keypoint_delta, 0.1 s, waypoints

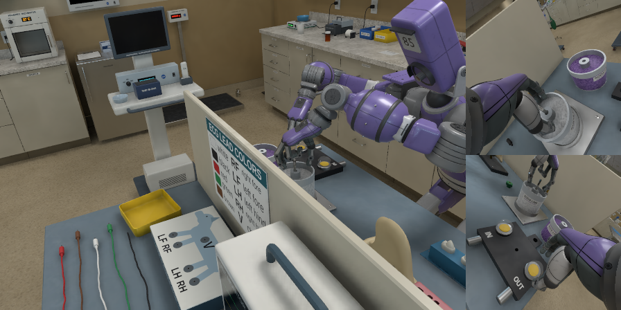R 192 597 1229, 0 100 0, -67 0 -75, 57, tips 15 10 125, 24 83 126, 7 83 125, -10 40 66. L 131 539 940, -1 100 0, 100 1 -3, 55, tips 15 -12 125, 24 -81 126, 6 -82 125, -10 -40 62. Base. Camera 679, -5 47 88, 100 10 0

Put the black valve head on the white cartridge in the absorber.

R500499499504500504497501498t500500500i500500500m500500500r500500500 L535492546508499499499501499t500502500i500498500m500499500r500500503 B500500500
